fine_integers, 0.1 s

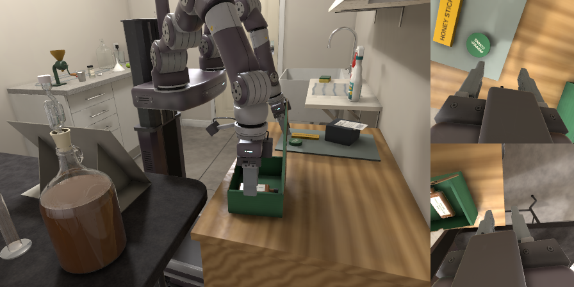R 428 -497 172, 0 -1 -100, 17 -98 1, 34. L 419 75 99, 35 6 -93, 18 -98 0, 65. Base. Camera 578 -1034 519, -37 84 -40, 92 38 -5
42758,-49651,17192,31243,2715,-22,3432,41928,7474,9902,-30482,-2691,-5589,6450,0,0,0

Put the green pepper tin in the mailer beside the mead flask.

42770,-49658,17188,31237,2715,-23,3432,44122,11587,9433,-30443,-2808,-5436,6450,-2,6,2
